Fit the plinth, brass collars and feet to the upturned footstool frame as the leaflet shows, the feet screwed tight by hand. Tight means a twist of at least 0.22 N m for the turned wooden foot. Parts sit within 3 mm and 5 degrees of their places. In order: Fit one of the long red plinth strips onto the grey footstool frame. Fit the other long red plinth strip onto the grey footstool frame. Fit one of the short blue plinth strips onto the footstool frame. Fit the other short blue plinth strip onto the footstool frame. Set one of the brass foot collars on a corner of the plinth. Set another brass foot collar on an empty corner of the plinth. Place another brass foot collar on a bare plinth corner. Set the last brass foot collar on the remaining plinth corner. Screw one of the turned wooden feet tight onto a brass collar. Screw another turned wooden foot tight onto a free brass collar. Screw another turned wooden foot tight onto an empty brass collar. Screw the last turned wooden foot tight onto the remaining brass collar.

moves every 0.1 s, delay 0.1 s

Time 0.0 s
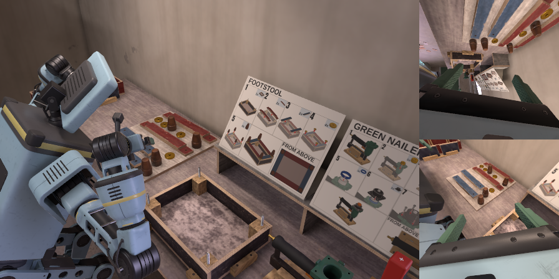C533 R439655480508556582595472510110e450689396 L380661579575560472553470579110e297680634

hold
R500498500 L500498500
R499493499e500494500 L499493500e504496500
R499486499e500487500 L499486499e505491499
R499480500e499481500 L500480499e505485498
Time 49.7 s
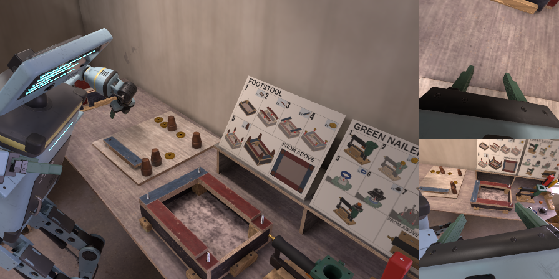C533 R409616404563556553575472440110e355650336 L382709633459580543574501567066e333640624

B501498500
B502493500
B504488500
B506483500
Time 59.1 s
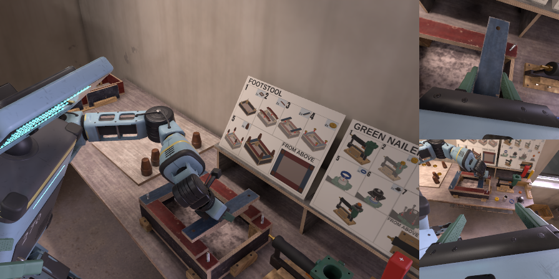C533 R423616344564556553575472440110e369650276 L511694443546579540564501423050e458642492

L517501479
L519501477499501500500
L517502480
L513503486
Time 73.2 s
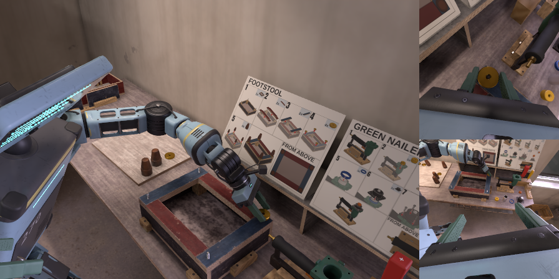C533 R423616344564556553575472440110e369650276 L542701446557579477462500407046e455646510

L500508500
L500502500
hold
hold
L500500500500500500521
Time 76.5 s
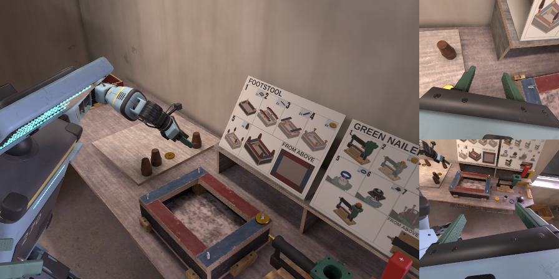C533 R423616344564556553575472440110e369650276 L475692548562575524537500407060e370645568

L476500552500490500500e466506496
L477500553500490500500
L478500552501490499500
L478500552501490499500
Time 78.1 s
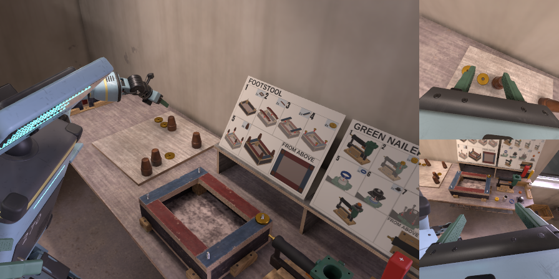C533 R423616344564556553575472440110e369650276 L438697638541572556581499442060e353648565

L484536529501494500500
L488532521501496500500
L491525514501497500500
L495516509e506505500
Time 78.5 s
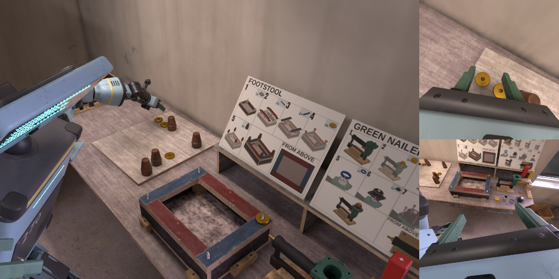C533 R423616344564556553575472440110e369650276 L432711649536572560586499449060e359649567

L498507504
hold
hold
hold
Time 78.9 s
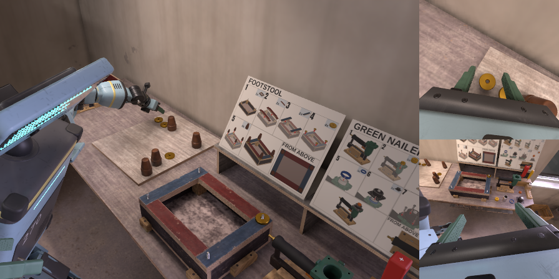C533 R423616344564556553575472440110e369650276 L431714651535571560586500450060e359650567

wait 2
L500501499
hold
L500501499
hold
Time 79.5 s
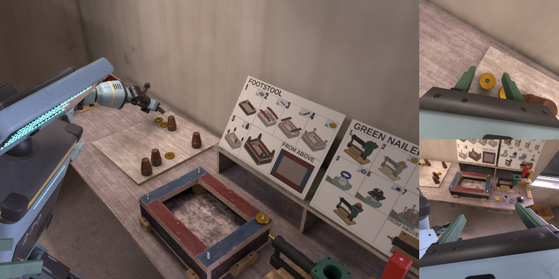C533 R423616344564556553575472440110e369650276 L431714651535572560586500450060e359650567

hold
L500507500
L501515499
L502519499
L501519499
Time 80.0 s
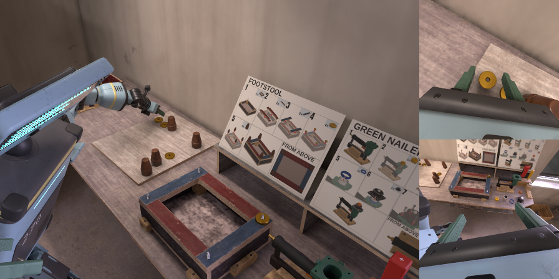C533 R423616344564556553575472440110e369650276 L431719650535572560587500450060e361651567

L500517499
L500515499
hold
L500503500
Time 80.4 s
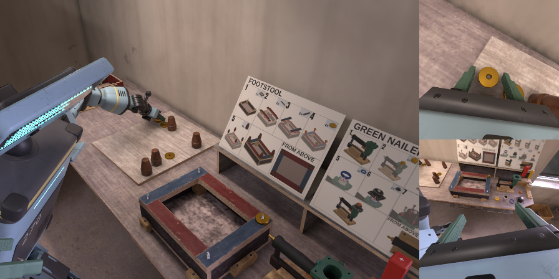C533 R423616344564556553575472440110e369650276 L431725650535571560587500450060e364651567

hold
L500500500500500500478
hold
hold
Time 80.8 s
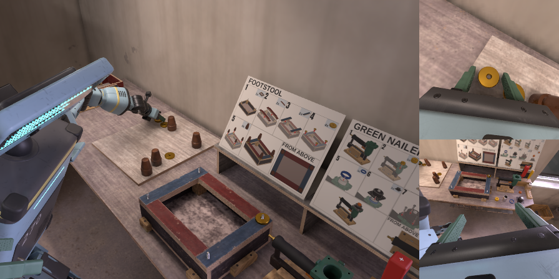C533 R423616344564556553575472440110e369650276 L431725650535571560587500450047e364651567

hold
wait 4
L500489500
L500477500
L499466500e483499497
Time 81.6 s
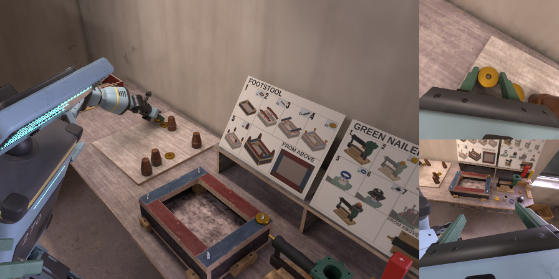C533 R423616344564556553575472440110e369650276 L431722650535572560587500450047e362650567

L500459499
L501456497
L504457493500501500500
L509463482500504500500
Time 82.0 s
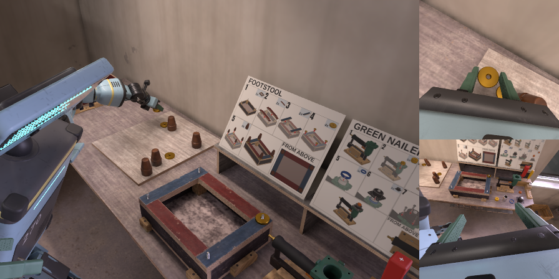C533 R423616344564556553575472440110e369650276 L432705649536572560586500449047e355648566

L514470470500507500500e484498496
L518482459500510500500e482501494
L522492452500512500500e485500495
L523499449500513500500e489502496
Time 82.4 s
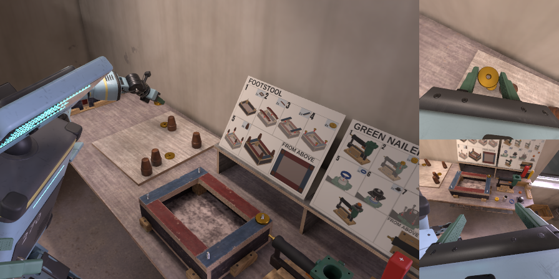C533 R423616344564556553575472440110e369650276 L438694635542572556580500440047e348647564

L522500449500513500500
L522501448499513500500
L523501447499513500500
L524501447499513500500e500502500
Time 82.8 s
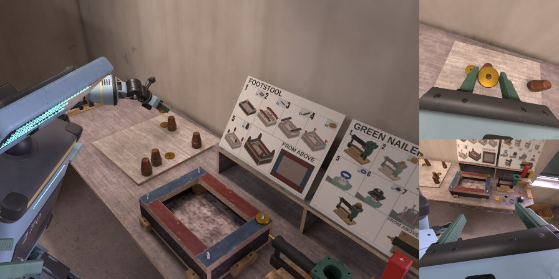C533 R423616344564556553575472440110e369650276 L446694613552572547567501426047e345647563

L523500448499513500500e503502501
L522500448500513500500e505500502
L522501448500513500500e508499503
L522500448499513499500e510502503
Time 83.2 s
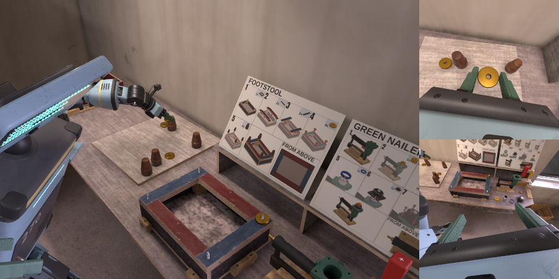C533 R423616344564556553575472440110e369650277 L456694590559572536552501414047e347647564

L521500447499512500500
L521499447500512500500
L520499447500512500500
L518501446499513500500e519501506
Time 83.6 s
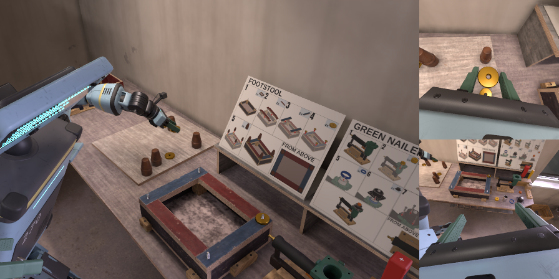C533 R423616344564556553575472440110e369650276 L464694567565572525535500406047e354647566

L517500446499513500500
L516499446500512500500
L515500446500512500500
L515500445500512500500
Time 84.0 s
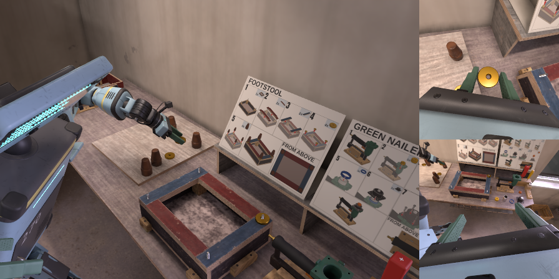C533 R423616344564556553575472440110e369650276 L471694544568572512518500402047e365646568

L513500445499512500500
L512499445499512500500
L511499445500512500500
L510500444500511500500
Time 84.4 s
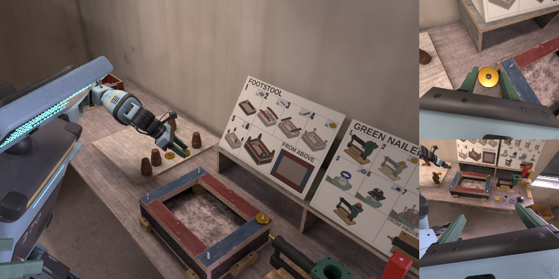C533 R423616344564556553575472440110e369650276 L476694520569572500500500400047e381644568

L509500444499511500500
L508499444499511500500
L508499444500511500500e548497489
L508499444500512499500e549494484
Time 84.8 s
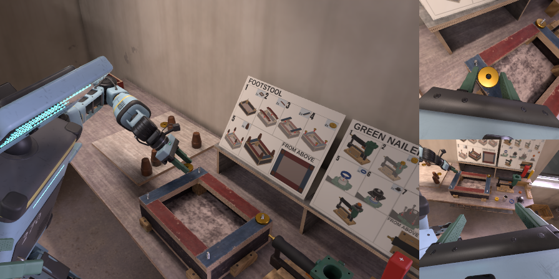C533 R423616344564556553575472440110e369650276 L479694496568572488484499401047e401643564

L508499445500512499500
L507499445499511500500
L507500444499511500500
L507500444500511500500e545495471
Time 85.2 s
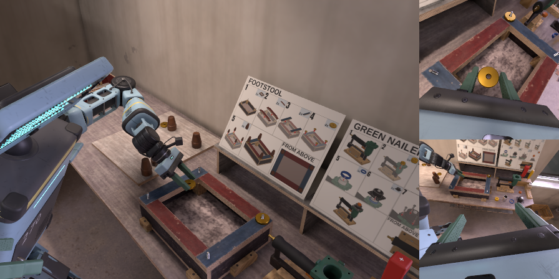C533 R423616344564556553575472440110e369650276 L482694473566572477467499405047e422642554

L507499444500511500500e543494467
L506498445500511500500e539496465
L506499445499511500500e535499464
L507499445499511500500e532498463
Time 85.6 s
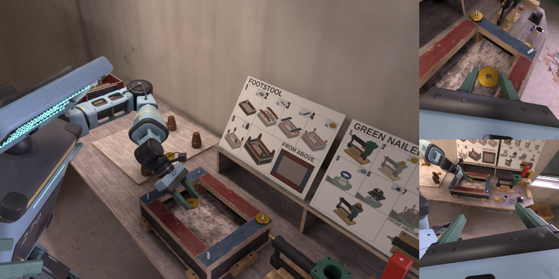C533 R423616344564556553575472440110e369650276 L485694449561572467452499412047e439640539

L507499446500511500500e530498460
L505500450500510499500e525499462
L505499455499509499500e519499468
L504500466499507499500
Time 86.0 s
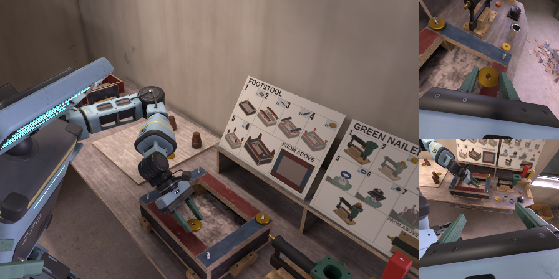C533 R423616344564556553575472440110e369650276 L487694426555572457439499420047e450639523

L502503477500505500500
L501502489500503500500
hold
hold
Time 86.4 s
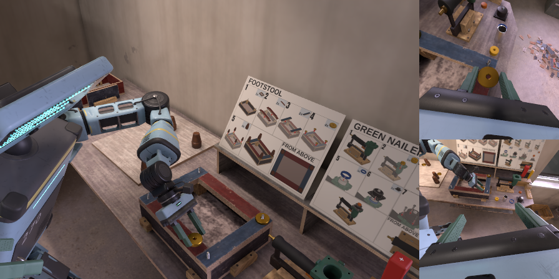C533 R423616344564556553575472440110e369650276 L488694417552572454434499425047e452640518

hold
L500500500
L504501497
L512501491
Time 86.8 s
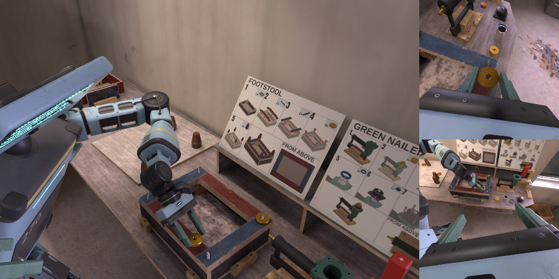C533 R423616344564556553575472440110e369650276 L489695417552572454434499425047e452640517

L518501485
L520502483
L517504486e506500483
L510507492
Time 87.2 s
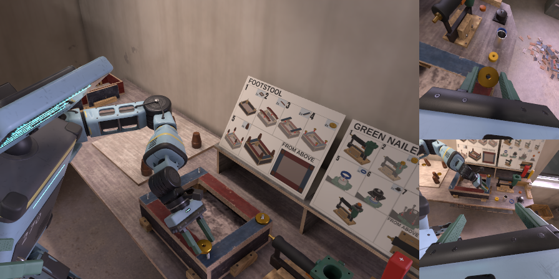C533 R423616344564556553575472440110e369650276 L497696410552572454434499425047e455641510

L505510497
L501512499
L500513500
L500514500
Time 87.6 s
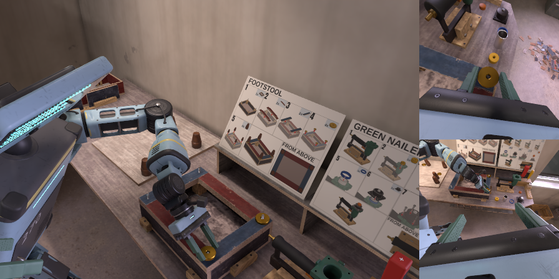C533 R423616344564556553575472440110e369650276 L498701410552572454434499425047e455644509

L500512500
hold
hold
L499501501
hold
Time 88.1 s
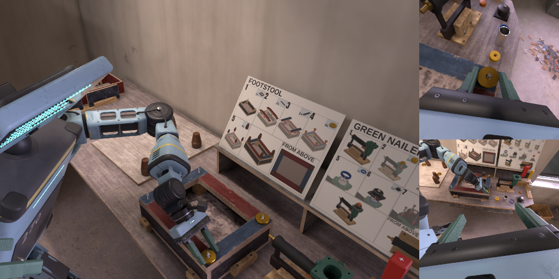C533 R423616344564556553575472440110e369650276 L498704410552571454434499425047e455646508

L500501500500500500520
hold
L500501500
hold
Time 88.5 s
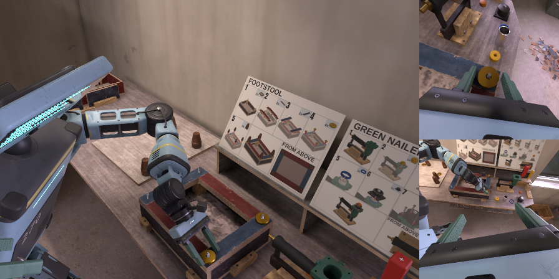C533 R423616344564556553575472440110e369650276 L498704410552571454434499425067e455646508

L500494500
L500484501e500486502
L497480510500500500495
L493484526501499501500
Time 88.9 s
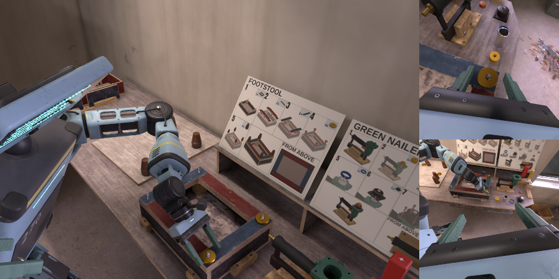C533 R423616344564556553575472440110e369650276 L498700410552571453434499425067e455642510

L489491540
L486497547501499501500e480494543
L485500550e476494543
L485501550501499501500e472495544
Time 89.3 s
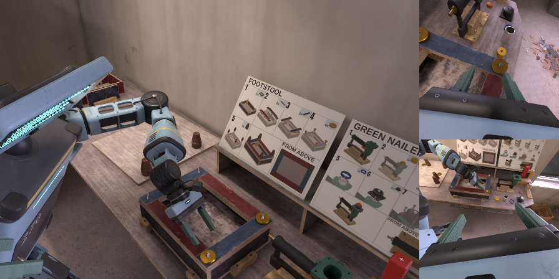C533 R423616344564556553575472440110e369650276 L493696428552572455435500424062e447639528

L485501551501499502500e468497543
L485501551e464499541
L485501551501499501500e461499539
L485501551501499502500e458500536
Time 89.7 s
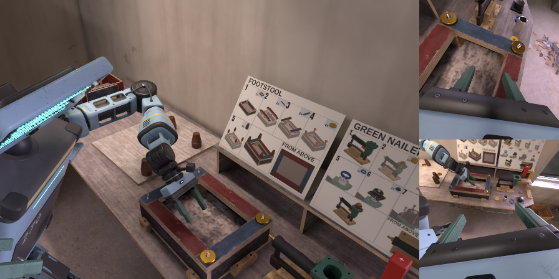C533 R423616344564556553575472440110e369650276 L487697450552574456436499423062e432639546

L485501551501499502500e454501535
L486501551501499501500e451502532
L485501551502499501500e450506527
L486500551e449505523
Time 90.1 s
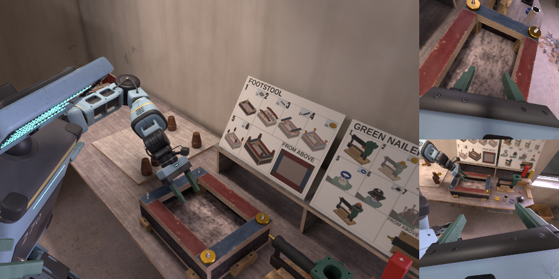C533 R423616344564556553575472440110e369650276 L480697472551575458437499422062e411640560

L485501551501499502500
L485501551
L485501551501499501500
L485501551502499501500
